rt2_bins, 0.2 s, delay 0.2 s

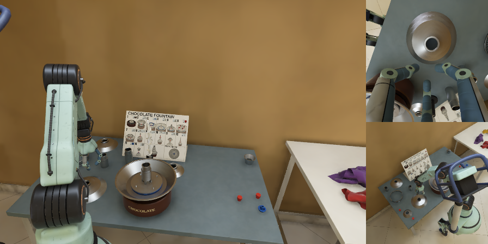R 431 169 165, 0 -2 -100, 100 9 -1, 37, tips 0 -27 147, 23 14 146, -23 13 146. Base. Camera -441 -356 913, 88 6 -47, 9 -100 4

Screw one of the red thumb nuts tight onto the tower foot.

0 132 164 116 128 127 116 188 128 128 128 128 128 128 128 128 128 128 128 128
